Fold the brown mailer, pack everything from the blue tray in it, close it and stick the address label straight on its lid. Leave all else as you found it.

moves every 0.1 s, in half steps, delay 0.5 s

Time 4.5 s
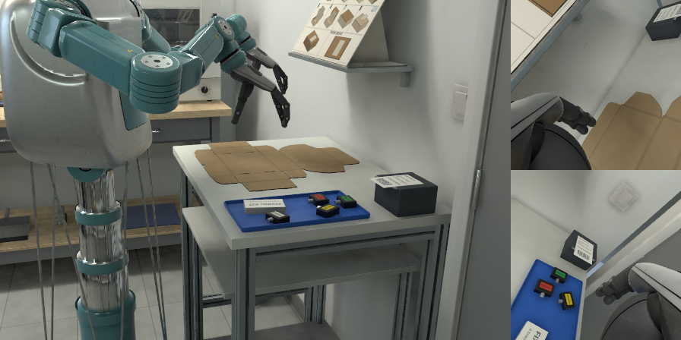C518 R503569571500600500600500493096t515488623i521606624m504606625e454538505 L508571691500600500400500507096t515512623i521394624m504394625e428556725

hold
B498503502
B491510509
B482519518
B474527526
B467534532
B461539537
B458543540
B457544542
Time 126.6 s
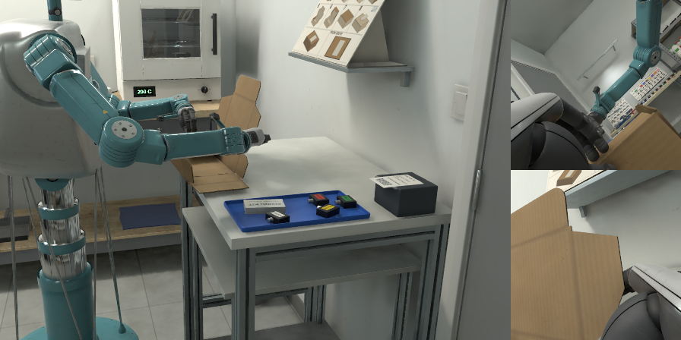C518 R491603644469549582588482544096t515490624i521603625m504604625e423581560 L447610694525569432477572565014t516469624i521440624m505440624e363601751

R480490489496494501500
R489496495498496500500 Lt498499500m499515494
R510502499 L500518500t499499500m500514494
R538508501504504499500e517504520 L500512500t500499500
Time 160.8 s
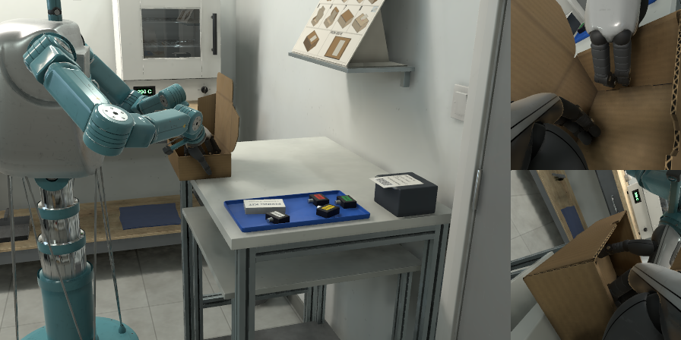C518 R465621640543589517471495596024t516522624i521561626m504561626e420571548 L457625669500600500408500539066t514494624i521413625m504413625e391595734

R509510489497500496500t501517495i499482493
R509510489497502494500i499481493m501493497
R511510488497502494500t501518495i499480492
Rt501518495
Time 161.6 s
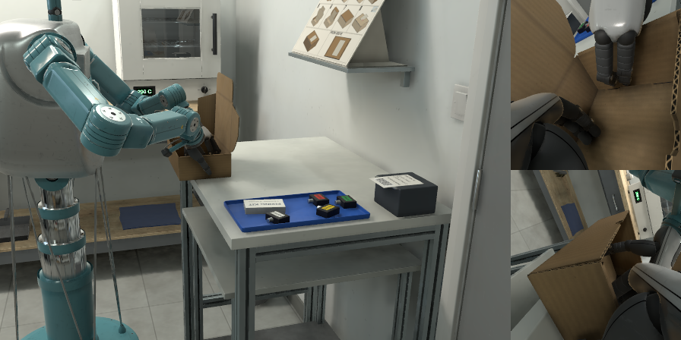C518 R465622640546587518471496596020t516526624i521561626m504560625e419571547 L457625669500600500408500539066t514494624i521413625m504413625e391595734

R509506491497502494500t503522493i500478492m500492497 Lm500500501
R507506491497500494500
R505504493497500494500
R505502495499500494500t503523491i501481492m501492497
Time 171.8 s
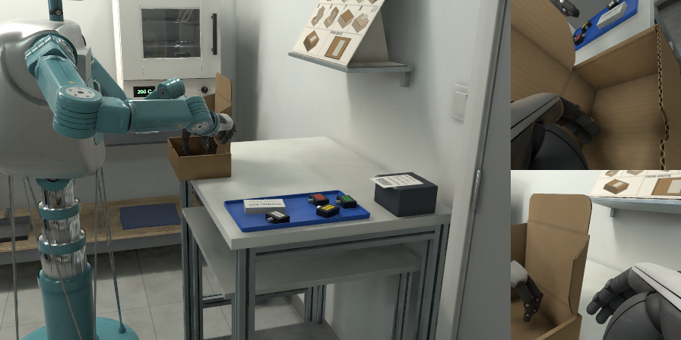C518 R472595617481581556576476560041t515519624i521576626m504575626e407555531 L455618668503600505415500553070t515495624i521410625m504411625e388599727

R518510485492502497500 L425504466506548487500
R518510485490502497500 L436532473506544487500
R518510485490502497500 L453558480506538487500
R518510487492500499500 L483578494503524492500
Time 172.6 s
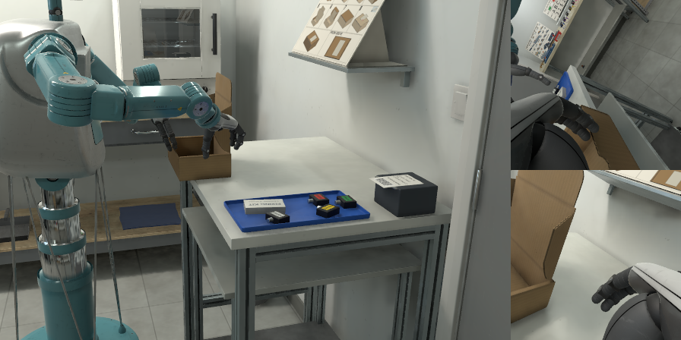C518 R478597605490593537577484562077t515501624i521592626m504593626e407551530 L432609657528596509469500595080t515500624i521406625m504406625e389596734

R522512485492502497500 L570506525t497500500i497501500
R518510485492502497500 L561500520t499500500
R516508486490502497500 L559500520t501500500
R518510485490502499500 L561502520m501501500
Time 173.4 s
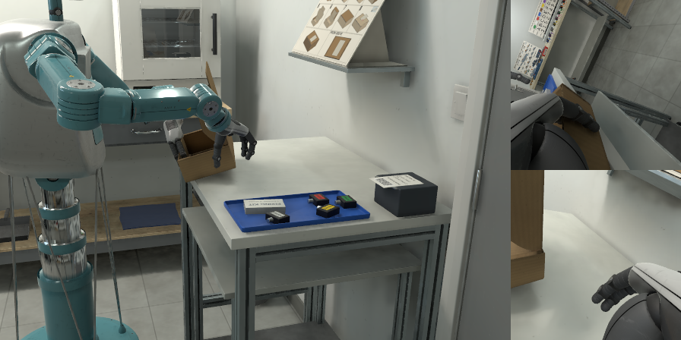C518 R486601598494597525578489562077t515501624i521592626m504593626e410554533 L446623662533594506481500598081t514501624i522405625m504405625e389594739

R518510485492502497500 L530498512500496500500
R518510485492502497500 L494476517497486505500
R516510486492502497500 L465452527491474509500
R516508486490502497500 L455440543486462516500
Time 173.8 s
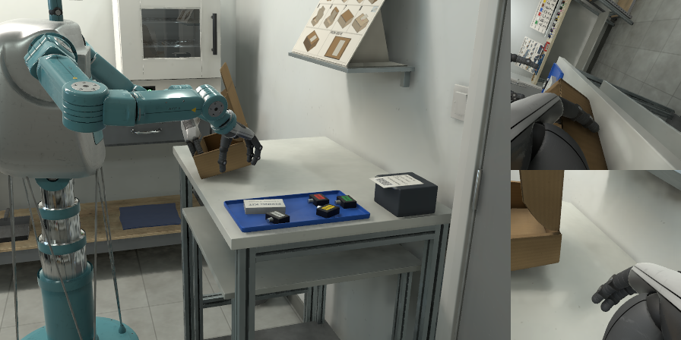C518 R490604594495598517578493562077t515501624i521592626m504593626e413555535 L460623666533594507481500598080t515501624i521405625m504406625e395589737

R518508485490502497500e511498509 L459438556483454521500m501499500
R520510485492502497500e513496508 L466438561481450523500i498500500
R518510487492500497500 L467442565481452521500
R516512486492500497500 L466454575480460515500
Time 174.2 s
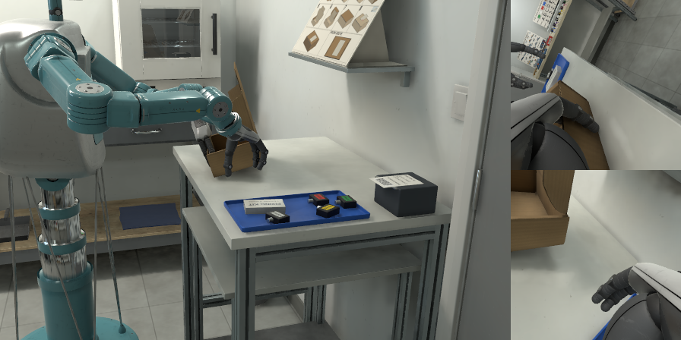C518 R494606591497599512579495562077t515501624i521592626m504593626e414556536 L464621669530595507477500597080t515501624i521406625m504406625e396588738

R516508486492502499500 L470466587481468507500
R511506492 L471474593480472503500e429504556
R504502497 L471476593482474502500i499501501
R500500500500500498500 L468476591482474502500
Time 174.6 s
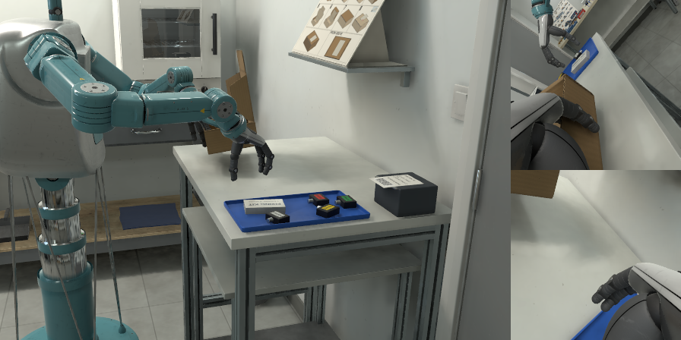C518 R498608587499600505579498561077t515501624i521592626m504593626e416556537 L455608680516599503447506585080t515501624i521406625m504406625e390589747

L468476591482472501500
L471476593482472501500
L471476593482474502500i500501500
L471476593482474502500
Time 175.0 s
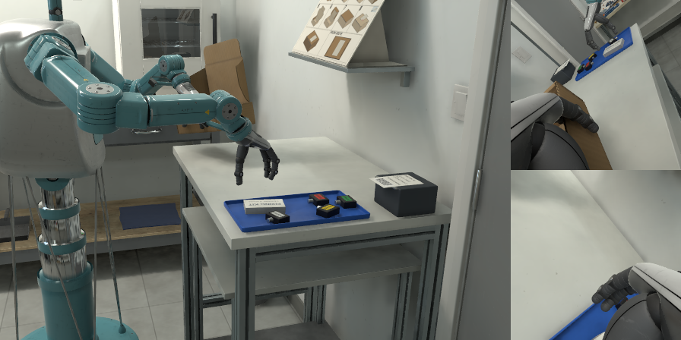C518 R501610585499600500580500560077t515501624i521592626m504593626e418557539 L448600700509599489425514565081t515501624i520405625m504406625e374589761

L470476591482472502500e421478525
L468476591482472501500i499501499m500500501e424480517
L468476591482474501500e429482510
L469476593482474502500i499501499e438488503
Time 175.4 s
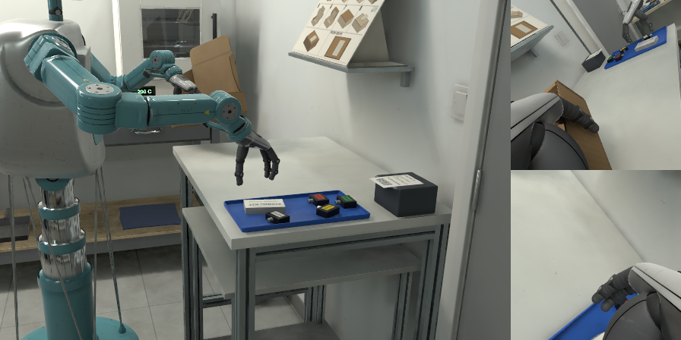C518 R501610585500600500580500560077t515501624i521592626m504593626e418557539 L442595717511597479415521548081t515501624i521405626m504406625e361586770

L470478589482474502500
L476482574486478502500m500500499
L483488553490484501500
L492494527
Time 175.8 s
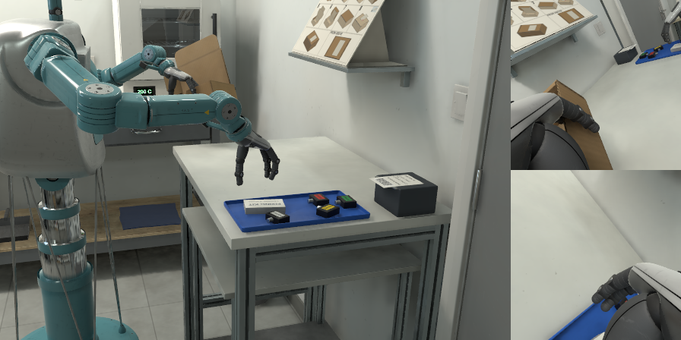C518 R501610585500600500580500560077t515501624i521592626m504593626e418557539 L436589736516593467407525526081t515501624i521406626m504406625e344581776

L497498508
Lm501499500
Li499500501
L500500500500500500500
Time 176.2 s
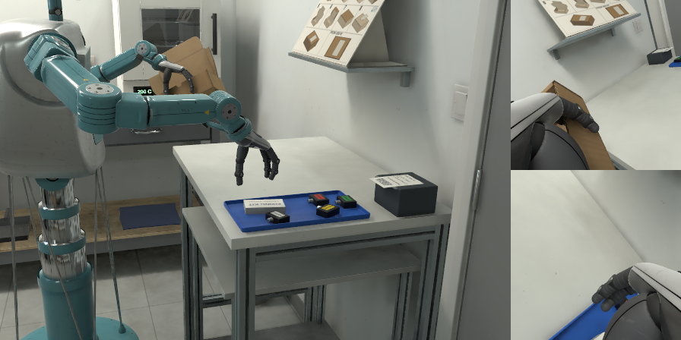C518 R501610585500600500580500560077t515501624i521592626m504593626e418557539 L430585754521589459404526506080t515501624i521406625m504406626e332580776

hold
R498500498
R498498498 Li499502500m501499499
hold
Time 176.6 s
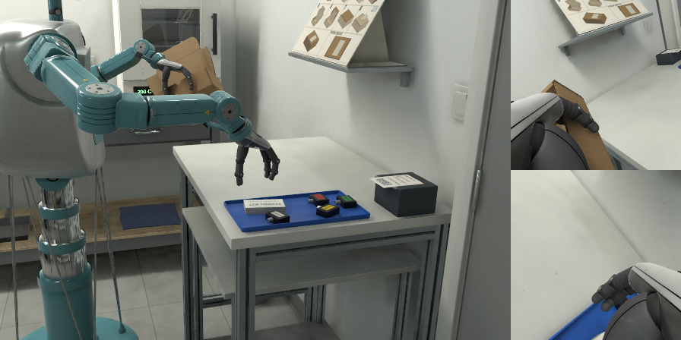C518 R501610585500600500580500560077t515501624i521592626m504593626e418557539 L429584758522588457403525502080t515501624i521406625m504406625e331580775

hold
hold
Lm500499500
hold
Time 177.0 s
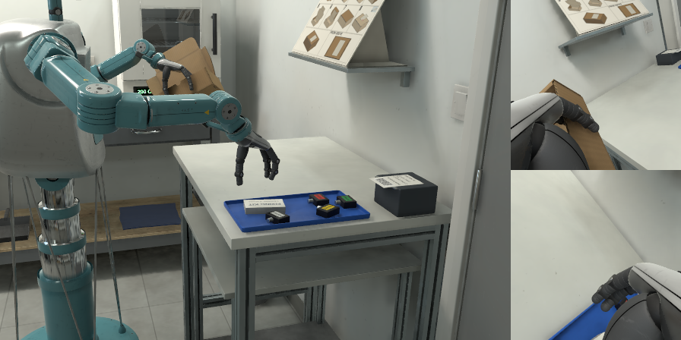C518 R501610585500600500580500560077t515501624i521592626m504593626e418557539 L429584758522588457403525502081t515501624i521405626m504406625e331580775

Lm500499501
Li499500500
hold
hold
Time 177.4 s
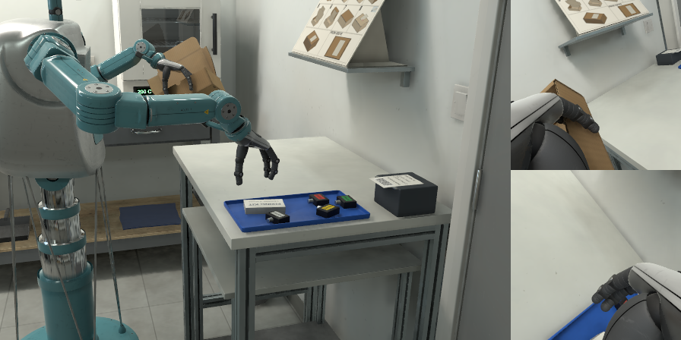C518 R501609584500600500580500560077t515501624i521592626m504593626e417557539 L429584758522588457403525502080t515501624i521406626m504406625e331580775

Lm501500500
hold
hold
Lm501501500
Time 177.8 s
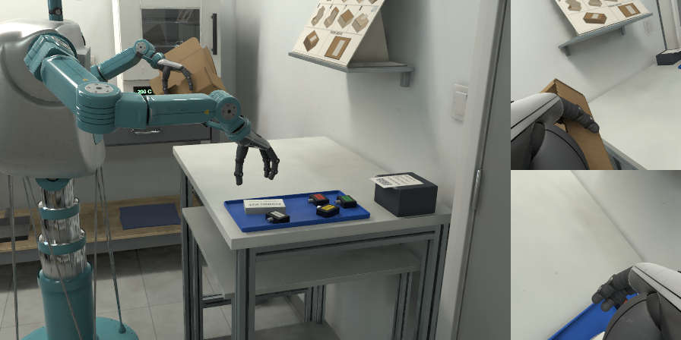C518 R501609584500600500580500560077t515501624i521592626m504593626e417557539 L429584758522588457403525502081t515501624i521406626m504405625e331580775

hold
hold
Li499500499
L502498498m500500499
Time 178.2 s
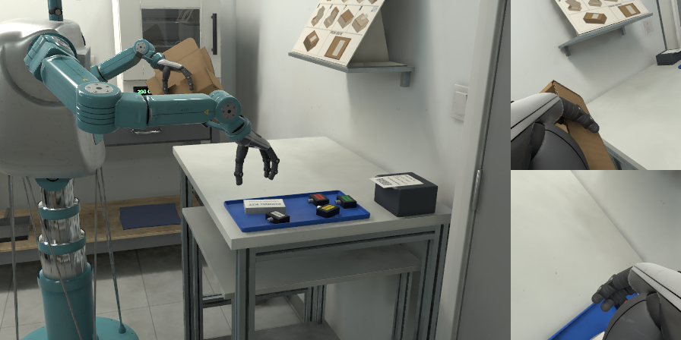C518 R501609584500600500580500560077t515501624i521592626m504593626e417557539 L429584758522588457403525502081t515501624i521406626m504405626e331580775

L501498496
L503496494500502500500
L505496489500504500500m500499500
L508494483502508500500i500501501
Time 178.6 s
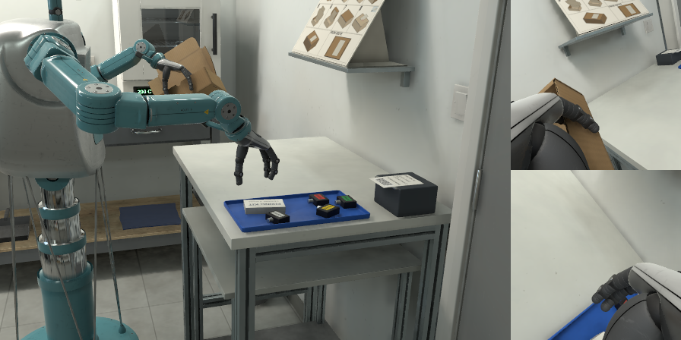C518 R501609584500600500580500560077t515501624i521592626m504593626e417557539 L429584758522588457403525502080t515501624i521406626m504406626e331580775

L509494477502510500500
L512492472500510500500
L514492468500512500500m501499500
L515492464500516500500
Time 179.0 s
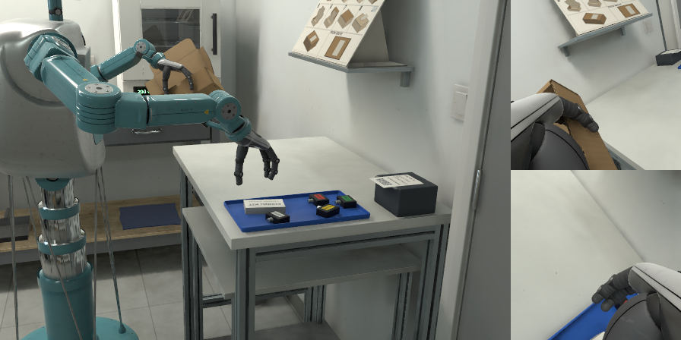C518 R501609584500600500580500560077t515501624i521592626m504593626e417557539 L430583757522587457403525502080t515501624i521405625m504406625e332580775

L517492459500518500500i499501500
L520492455500518500500
L521490451500518500500
L523492448500520498500i498501500
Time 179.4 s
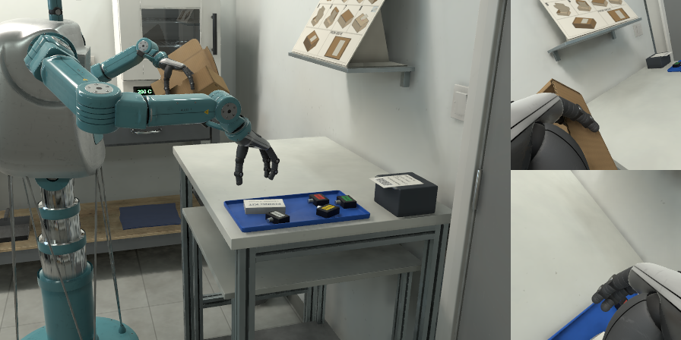C518 R501609584500600500580500560077t515501624i521592626m504593626e417557539 L431582752519588456404525509081t515501624i522405625m504406625e335578777

L525494448500522498500
L527494446500522500500
L528494444500524500500
L530496441502524498500
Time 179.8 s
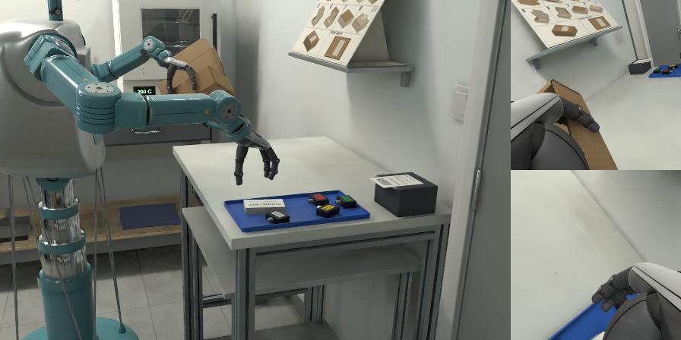C518 R501609584500600500580500560077t515501624i521592626m504593626e417557539 L435581743513588454405525521081t515501624i522406625m504406625e342577779

L530498441502524498500
L530500441500524500500i500501500m501500501
L532502441500524500500
L532504441500524500500
